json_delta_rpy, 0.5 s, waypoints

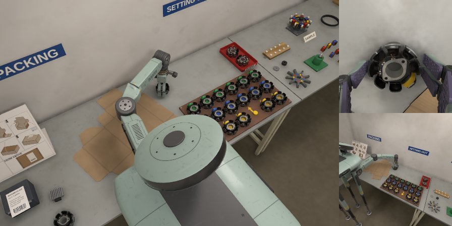R 767 -341 22, 0 0 -100, -77 64 0, 93. Base. Camera -119 190 1225, 48 -31 -82, -55 -83 0

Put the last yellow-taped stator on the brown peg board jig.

{"arm": {"position": {"x": 0.2, "y": -0.1, "z": -0.3}, "rotation": {"roll": -0.1, "pitch": 0.0, "yaw": 0.0}, "grip": 0.60}, "base": {"forward": 0.0, "left": -0.2, "turn_left": 0.0}}
